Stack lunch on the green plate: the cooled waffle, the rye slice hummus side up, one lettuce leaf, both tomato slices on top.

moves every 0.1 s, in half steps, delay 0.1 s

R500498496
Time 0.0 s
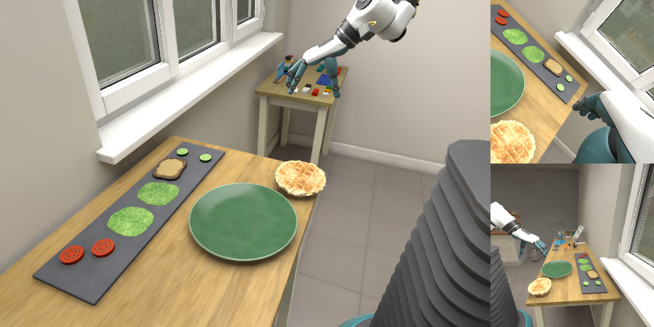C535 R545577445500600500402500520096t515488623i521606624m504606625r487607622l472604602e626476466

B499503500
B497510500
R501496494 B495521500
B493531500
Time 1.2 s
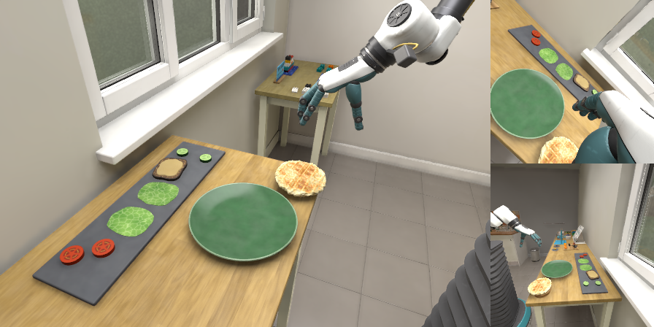C535 R547577397500600500402500520096t515488623i521606624m504606625r487607622l472604602e628476418

B492534500
B494525500
B496515500
hold
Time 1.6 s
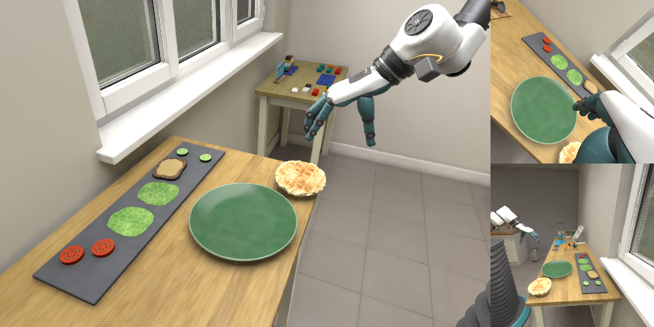C535 R548576385500600500402500520096t515488623i521606624m504606625r487607622l472604602e629477407

hold
R499496506 B500500500
R491486513500502506500
R481470518503504514500
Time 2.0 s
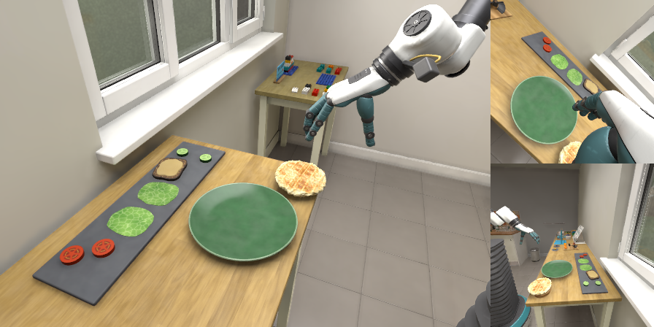C535 R547576387499600500402499521096t515488623i521606624m504606625r487607622l472604602e630477407

R475454534506508520500
R470444555506510524500
R468434575508514529500
R469428589509516531500
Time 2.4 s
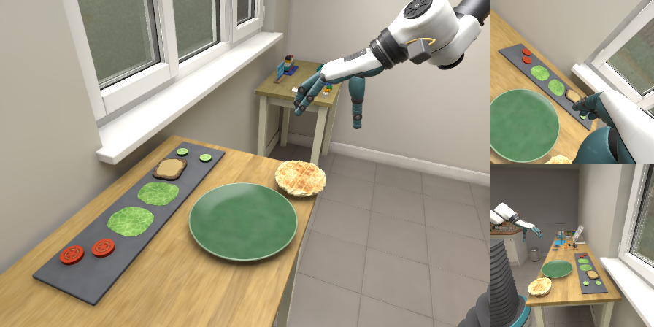C535 R540565398482598505405482527096t515488623i521606624m504606625r487607622l472604602e638482414

R474424596509520533500
R482426598509522533500
R492430601509524531500
R501434604509526531500
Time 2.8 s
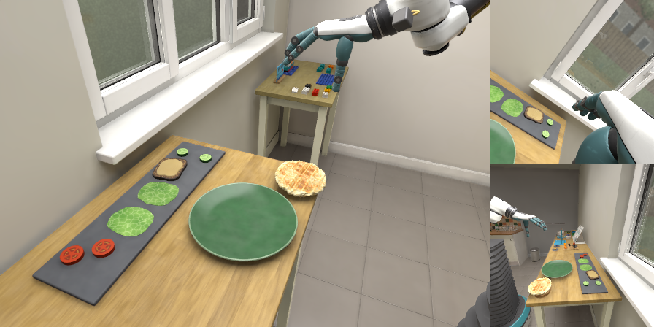C535 R535552417464592513415462537096t515488623i521606624m504606625r487607622l472604602e647490421

R509442608506528530500
R517450611506530528500
R526460614504532526500
R533470614502534526500
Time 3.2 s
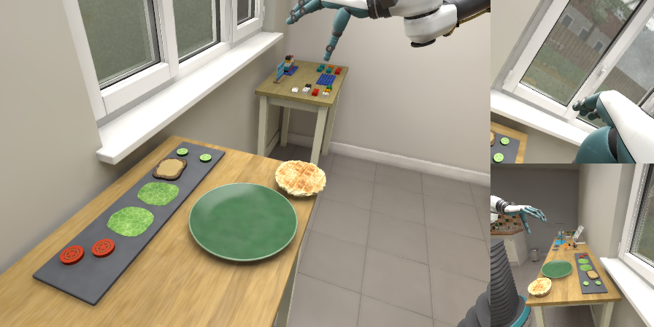C535 R538540443449581527437443552096t515488623i521606624m504606625r487607622l472604602e658511431

R541482613500538524500
R547496610500540520500
R551514608498542518500
R552530600493542517500
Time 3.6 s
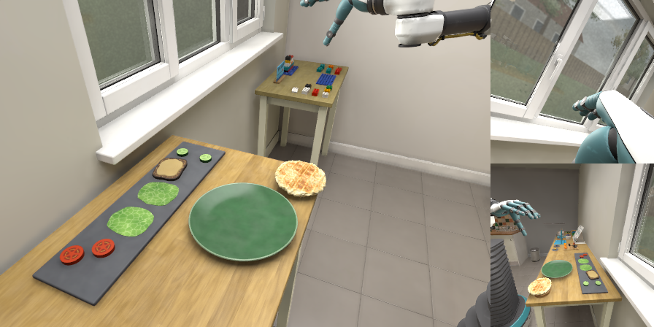C535 R547539468446573541463436567096t515488623i521606624m504606625r487607622l472604602e663533434

R542534571493532511500
R530530544495524506500
R523528530494518504500
R522526528494518502500e483576487
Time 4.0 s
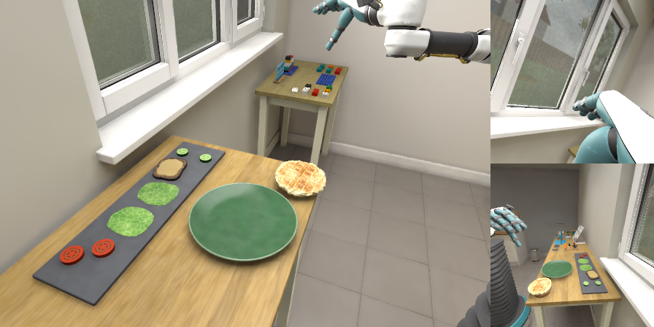C535 R555546481450573547481438576096t515488623i521606624m504606625r487607622l472604602e662547433

R520532528492518503500
R525558532488526503500
R531588534482534501500
R528614522476538498500
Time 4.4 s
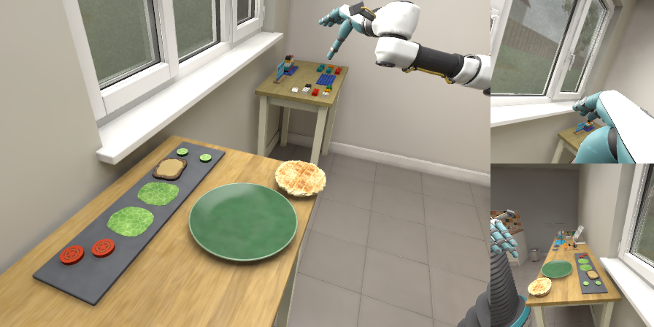C535 R561558488458576549496445583096t515488623i521606624m504606625r487607622l472604602e656566428

R518622502474536496500
R502620480473530494500
R493616462473526490500
R483610445471522488500
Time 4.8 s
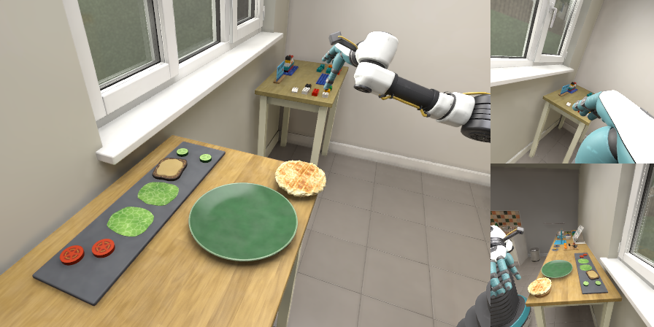C535 R563584485471587541514462591096t515488623i521606624m504606625r487607622l472604602e642585415

R474600434473518488500
R467590422473512488500
R463580415473510486500
R460570405473508484500
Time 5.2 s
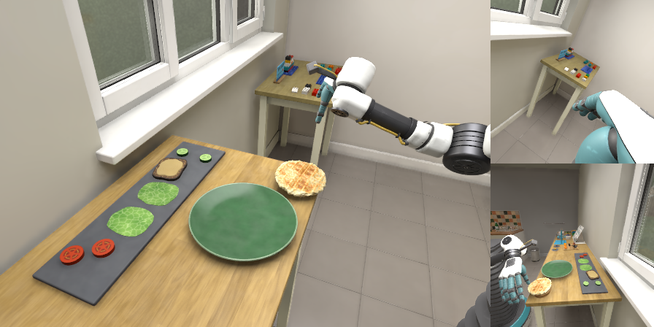C535 R557605469483595525521479595096t515488623i521606624m504606625r487607622l472604602e627595400

R458560399477504486500
R458548399479502486500
R460536405479500488500
R465524413481498490500
